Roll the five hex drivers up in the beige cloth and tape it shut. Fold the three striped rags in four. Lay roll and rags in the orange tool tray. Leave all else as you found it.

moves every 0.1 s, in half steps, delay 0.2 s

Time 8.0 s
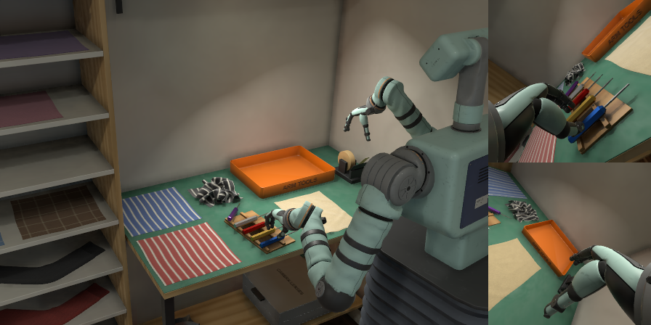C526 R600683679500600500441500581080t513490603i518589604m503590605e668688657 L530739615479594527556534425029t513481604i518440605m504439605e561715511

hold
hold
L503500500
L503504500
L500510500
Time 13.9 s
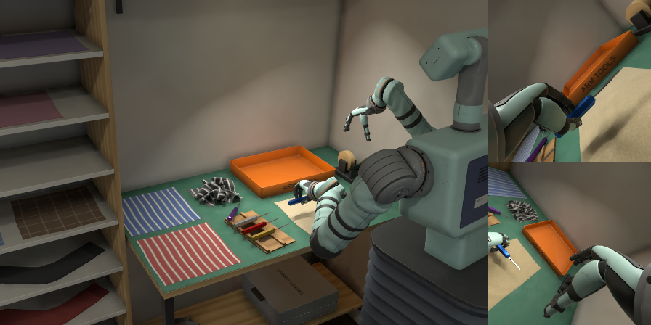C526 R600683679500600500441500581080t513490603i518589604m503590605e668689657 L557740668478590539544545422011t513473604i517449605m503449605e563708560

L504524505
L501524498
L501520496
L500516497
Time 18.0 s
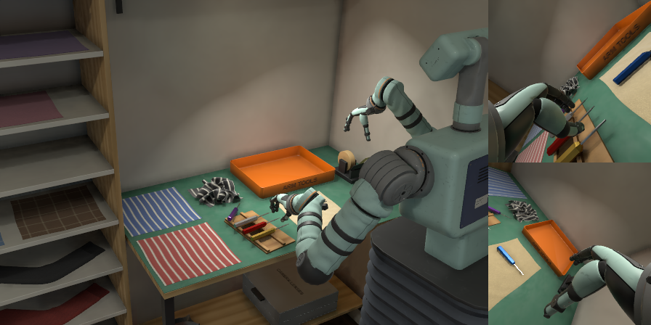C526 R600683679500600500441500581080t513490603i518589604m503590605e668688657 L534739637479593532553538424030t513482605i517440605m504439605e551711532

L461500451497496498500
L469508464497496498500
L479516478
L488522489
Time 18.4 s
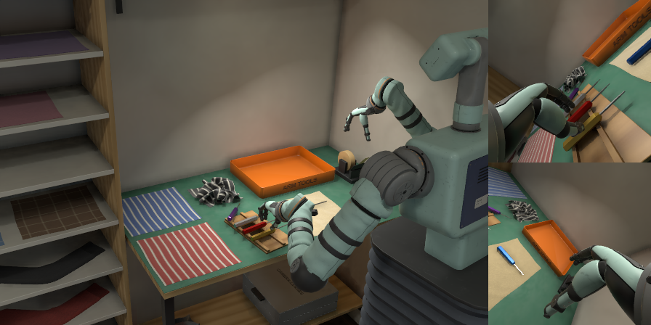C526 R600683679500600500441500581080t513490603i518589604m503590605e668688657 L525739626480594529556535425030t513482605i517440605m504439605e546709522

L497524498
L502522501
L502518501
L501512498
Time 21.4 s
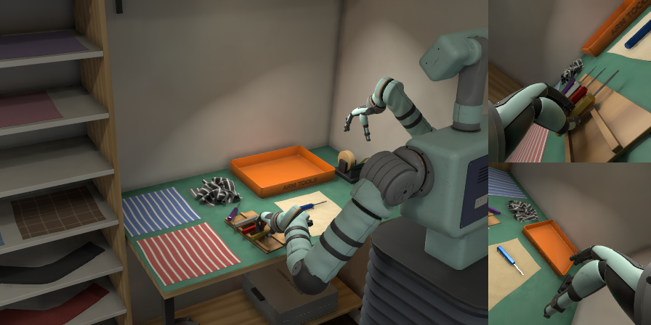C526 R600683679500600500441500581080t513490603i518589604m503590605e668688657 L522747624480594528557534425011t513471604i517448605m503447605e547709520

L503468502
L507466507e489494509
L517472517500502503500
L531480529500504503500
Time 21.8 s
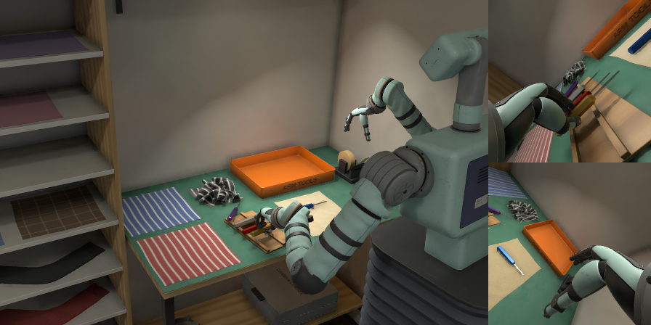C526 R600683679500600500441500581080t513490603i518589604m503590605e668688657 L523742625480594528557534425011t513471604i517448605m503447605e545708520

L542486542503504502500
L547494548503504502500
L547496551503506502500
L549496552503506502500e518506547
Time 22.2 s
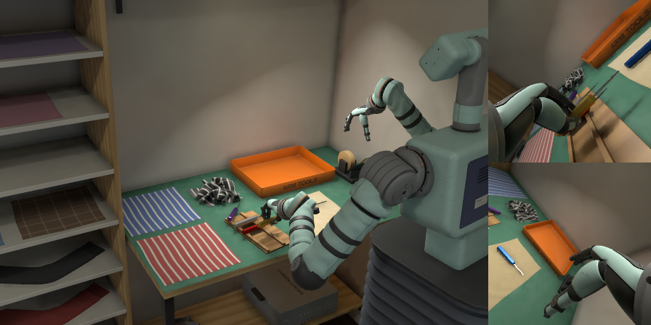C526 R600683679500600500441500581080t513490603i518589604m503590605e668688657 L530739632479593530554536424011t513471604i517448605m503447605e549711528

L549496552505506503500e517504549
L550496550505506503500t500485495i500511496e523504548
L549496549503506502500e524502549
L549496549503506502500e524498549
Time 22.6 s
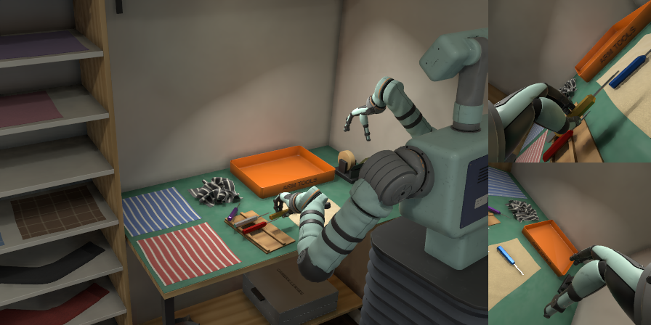C526 R600683679500600500441500581080t513490603i518589604m503590605e668689657 L540739644478592533550540423011t513471604i517448605m503447605e554712539

L549496549504506501500e524496549
L549496549506504502500e524494549
L549498549505504503500
L545498547503506502500t502484494
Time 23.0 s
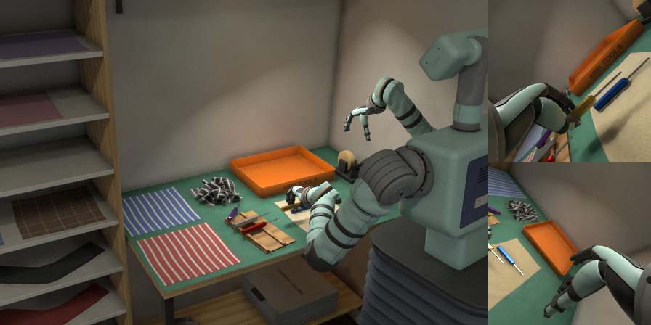C526 R600683679500600500441500581080t513490603i518589604m503590605e668688657 L551739656478591536546542422011t512471604i517448605m503447605e559711549

L535504537
L526512526502504501500
L514520512
L506524502
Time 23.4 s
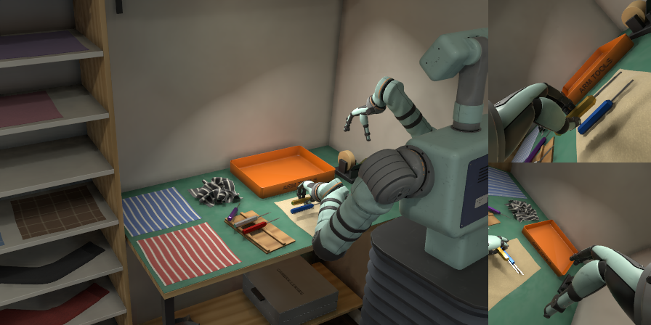C526 R600683679500600500441500581080t513490603i518589604m503590605e668688657 L560740666478590539543545422011t512471604i517448605m503447605e564710557

L501522498
L500520497
L500516497
L500512497
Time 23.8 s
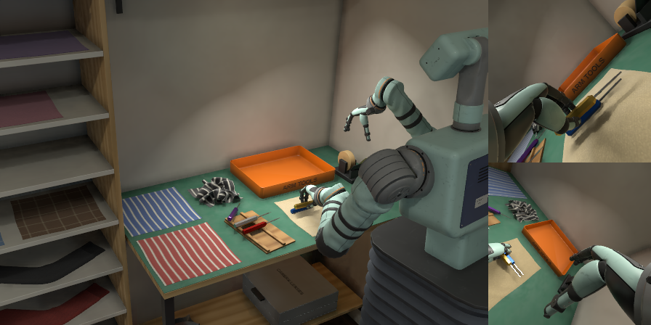C526 R600683679500600500441500581080t513490603i518589604m503590605e668688657 L561746667478589539542545421011t512471604i517448605m503447605e566710558

L501506498
L501502498
L500500497
hold
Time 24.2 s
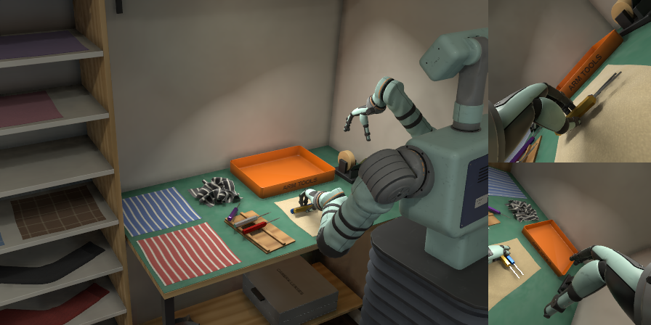C526 R600683679500600500441500581080t513490603i518589604m503590605e668688657 L561749667478589539542545421011t512471604i517448605m503447605e566710559

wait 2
L501498498t501492498i500505499m500503499
Lt501500500i500501500m500501500
L501498498t500501500i500499500m500499500
Lt500501500i500498500m500498500
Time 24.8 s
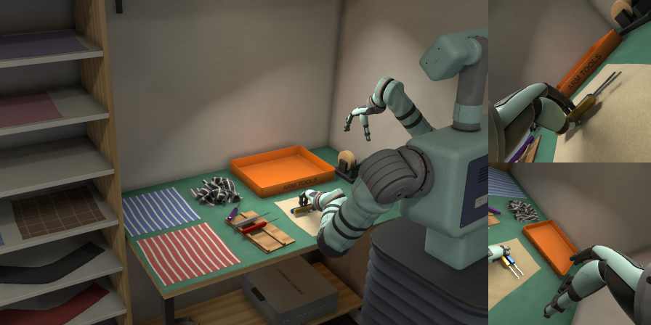C526 R600683679500600500441500581080t513490603i518589604m503590605e668688657 L561750667478589539542545421012t513472604i518448605m503447605e566710559

Lt500501500i500498500m500497500
Lt500502500i500497500m500497500
hold
Li500499500
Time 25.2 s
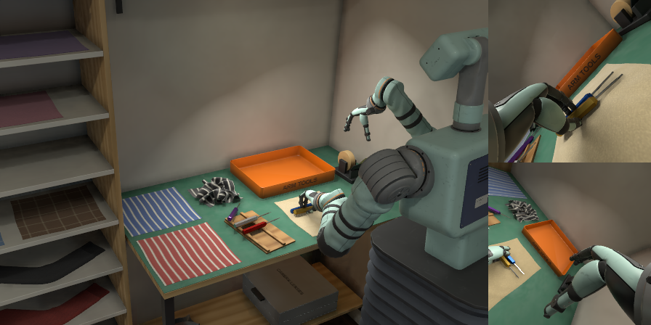C526 R600683679500600500441500581080t513490603i518589604m503590605e668688657 L561750667478589539542545421016t513474604i518445605m503445605e566710559

hold
L500494497t500506500i500496500m500496500
L501490496
L502484494t500505500
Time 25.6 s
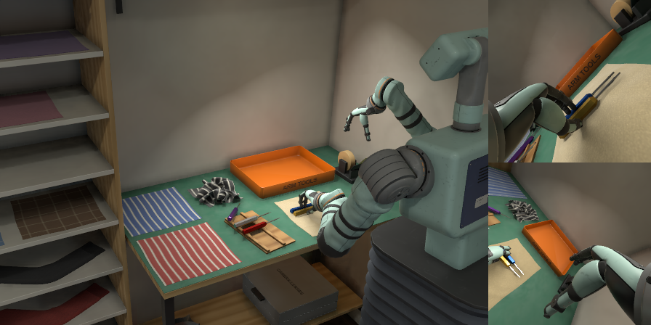C526 R600683679500600500441500581080t513490603i518589604m503590605e668688657 L561750667478589539542545421020t513476604i518444605m503443605e566710559

L503480492e492500497
L505472493e491500496
L503466492t500501500e493502495
L496466488e493502490
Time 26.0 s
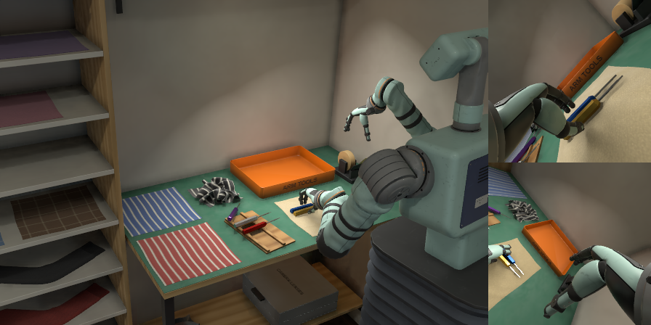C526 R600683679500600500441500581080t513490603i518589604m503590605e668688657 L561747666478589539542545421029t513481604i518440605m503439605e566710558

L488470482500498500500e490502486
L474478474498496499500e482502480
L457488467498496499500
L448494463497496498500
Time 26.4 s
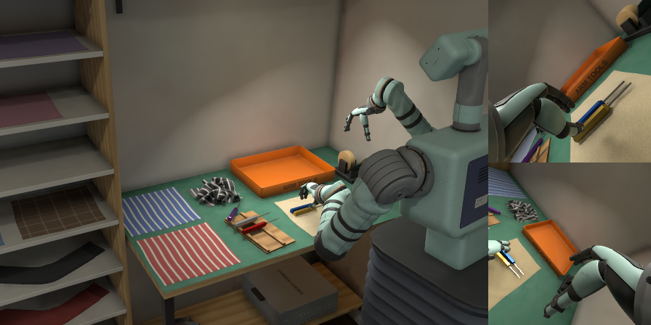C526 R600683679500600500441500581080t513490603i518589604m503590605e668688657 L560740663478590539543545422030t512482604i518440605m503439605e563711554

L446496459497494498500
L446496459497494498500
L445496461497494498500
L445496461497494498500e466492469
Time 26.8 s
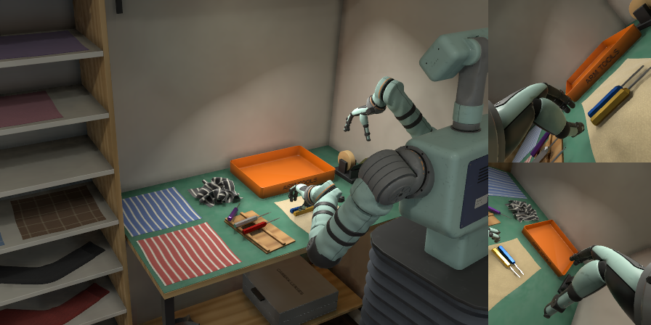C526 R600683679500600500441500581080t513490603i518589604m503590605e668689657 L548739655478591536547542422030t512482604i518440605m503439605e557712546

L445498461497494498500
L443498460497494498500
L444496458497496498500
L445496461497496498500
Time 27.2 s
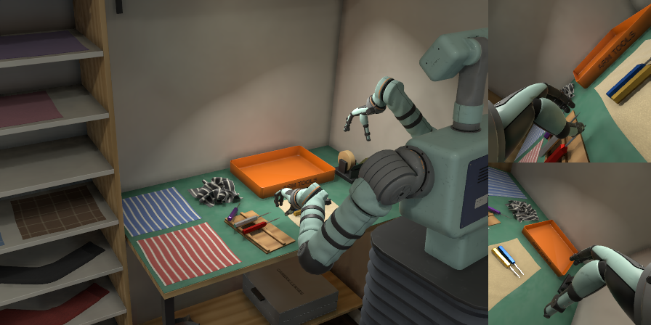C526 R600683679500600500441500581080t513490603i518589604m503590605e668688657 L536739646479592532551539423030t512482604i518440605m503439605e550710539

L445498461497494498500
L448498463497494498500e471484472
L451500465498496499500e471484475
L462508473498496499500e483490483
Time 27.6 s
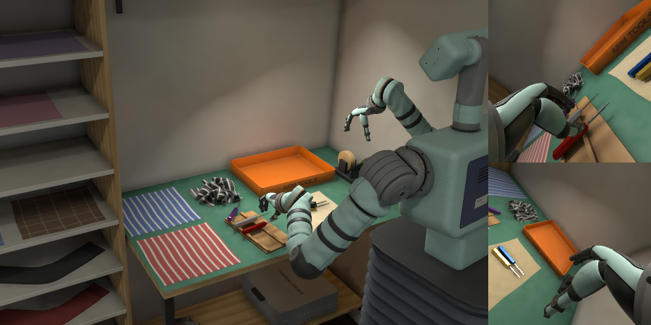C526 R600683679500600500441500581080t513490603i518589604m503590605e668688657 L523739638479593529555536424030t512482604i518440605m503439605e544707531

L477516484
L489522495
L496524499
L500522500
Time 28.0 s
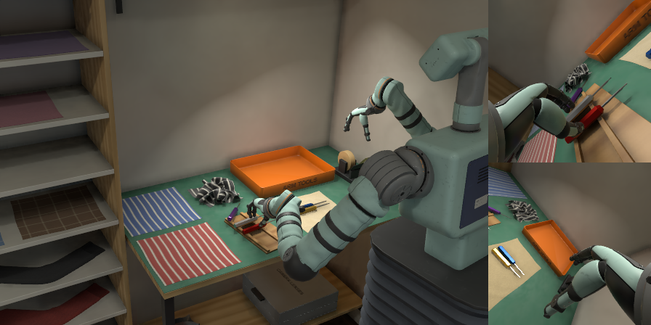C526 R600683679500600500441500581080t513490603i518589604m503590605e668688657 L516742633480594528557535425030t512482604i518440605m503439605e542706529

L500516500
L502510501
L501506498
hold
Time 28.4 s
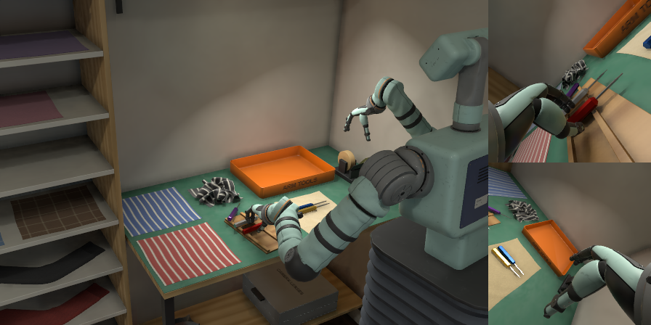C526 R600683679500600500441500581080t513490603i518589604m503590605e668688657 L516747633480594528556535425030t512482604i518440605m503439605e543707529

hold
hold
Lt500496500i500505500m500505500
Lt500490500i500510500m500511500
Lt500497500i500502500m500501500
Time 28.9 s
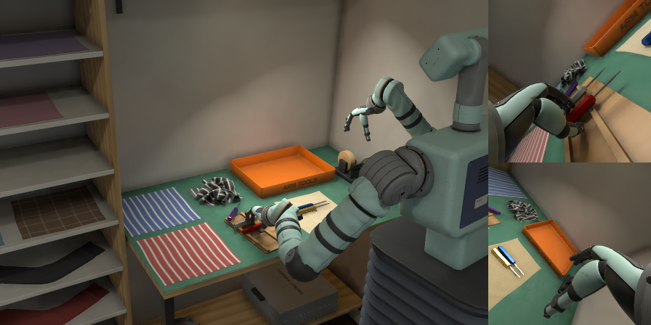C526 R600683679500600500441500581080t513490603i518589604m503590605e668688657 L516748633480594528556535425028t512481604i518441605m503440605e543707529

Li500502500m500502500
Lt500497500i500504500m500504500
hold
hold
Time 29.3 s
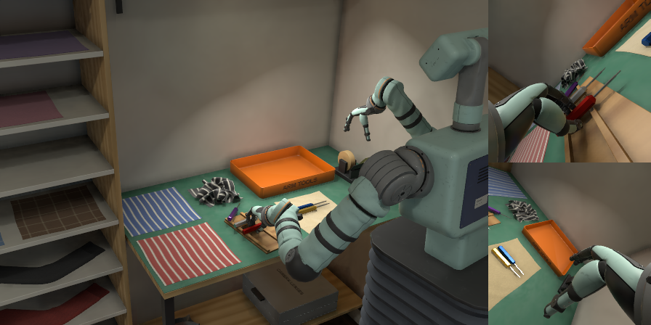C526 R600683679500600500441500581080t513490603i518589604m503590605e668688657 L516748633480594528556535425018t512477604i518446606m503446606e543707529

Lt500497499i500503499m500502499
Lt501490497i500508497m500504498
Lt502484495i499511496m501506497
Lt502483494i499511496
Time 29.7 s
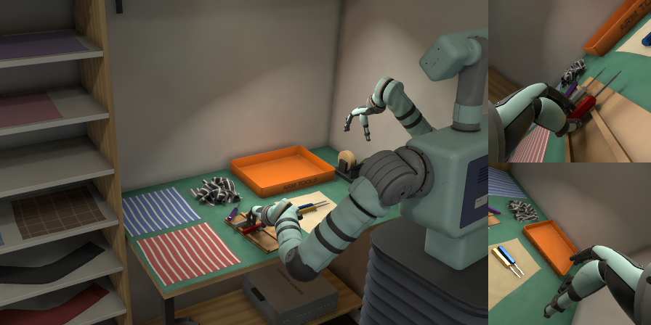C526 R600683679500600500441500581080t513490603i518589604m503590605e668688657 L516748633480594528556535425013t513475604i518450605m503449606e543707529

Lt502482494i499511496m500506497
hold
Li500512495m500506497
Lt501483494
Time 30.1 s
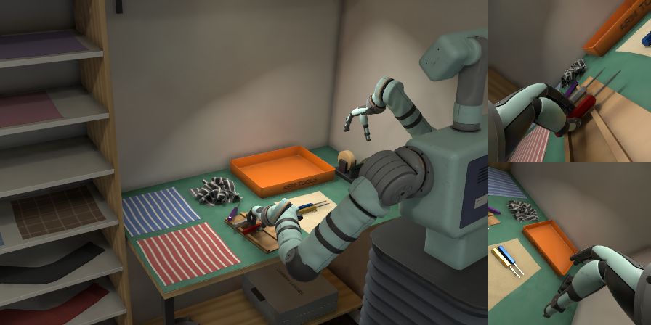C526 R600683679500600500441500581080t513490603i518589604m503590605e668688657 L516748633480594528556535425011t513473604i517450605m503450605e543707529

hold
Lt501484494i499510496
hold
hold
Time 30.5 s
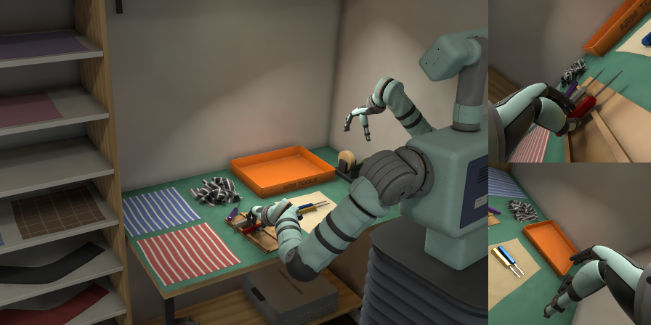C526 R600683679500600500441500581080t513490603i518589604m503590605e668688657 L516748633480594528556535425011t512473604i518450605m503449605e543707529

L501494498
L501488498t502483494i499511496
L501482498
L503476500
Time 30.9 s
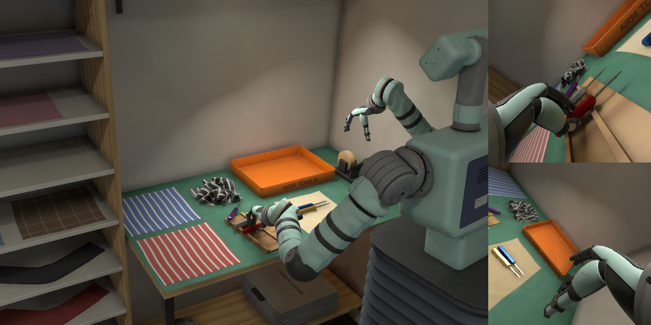C526 R600683679500600500441500581080t513490603i518589604m503590605e668688657 L516747633480594528556535425011t513473604i517450605m503449605e543707529

L504470501
L508466503
L521470512502502501500
L537478521e508504520
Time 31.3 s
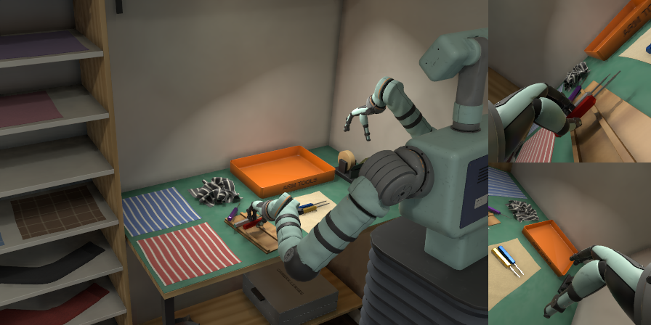C526 R600683679500600500441500581080t513490603i518589604m503590605e668688657 L516741634480594528556535425011t513473604i517450605m503450605e542706529

L549488527502504504500e516508526
L557494533505506503500e524512529
L561496536505506503500
L562496534503506502500
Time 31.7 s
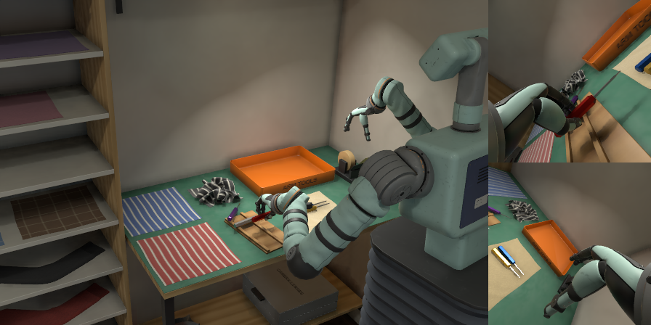C526 R600683679500600500441500581080t513490603i518589604m503590605e668688657 L526739640479593531554537424011t513473604i517450605m503450605e546708534

L562496534503506502500
L561496536505506503500
L561496536505506503500e527506534
L562496534505506503500e527504534
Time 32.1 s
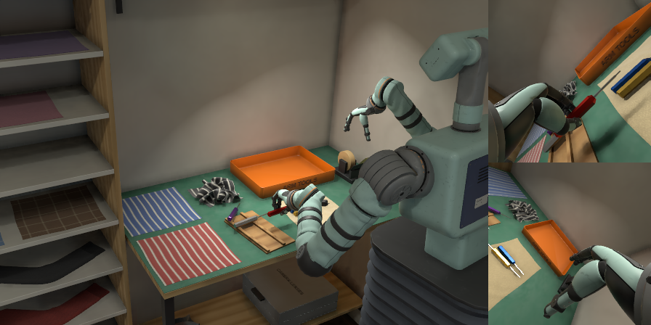C526 R600683679500600500441500581080t513490603i518589604m503590605e668688657 L539739648478591534549541423011t513473604i517450605m503450605e553711541

L560498533505504503500e530502534
L560498533504504501500
L557498533504506501500
L556498532503506502500
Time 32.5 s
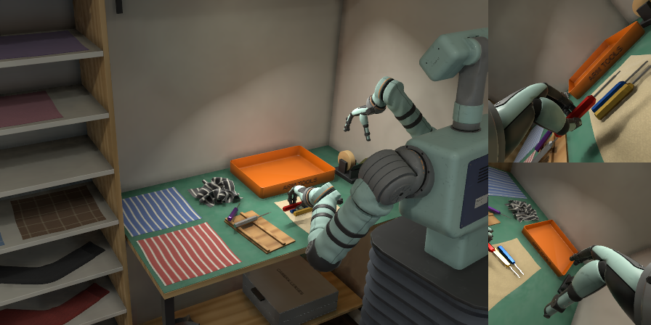C526 R600683679500600500441500581080t513490603i518589604m503590605e668688657 L553739656477590538546544423011t513473604i517450605m503450605e560712548

L544504524503504502500
L531514515
L517520507503502500500
L506524502
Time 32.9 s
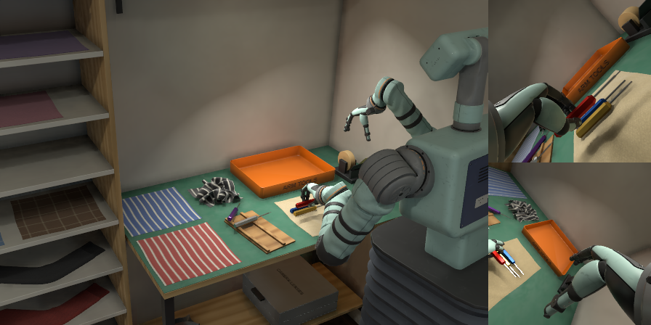C526 R600683679500600500441500581080t513490603i518589604m503590605e668688657 L563741662477589540543546422011t513473604i517450605m503450605e566712553

L501524498
L500520497
L500516497e494498505
L500512497
